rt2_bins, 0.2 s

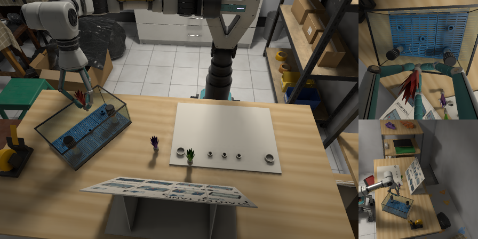R 613 -501 196, 27 2 -96, -48 87 -12, 16, tips 0 -16 199, 11 6 199, -13 8 199. Base. Camera 1099 -83 795, -61 -10 -79, -14 99 -2

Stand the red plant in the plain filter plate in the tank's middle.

0 127 117 114 128 131 128 253 128 128 128 128 128 128 128 128 128 128 128 128
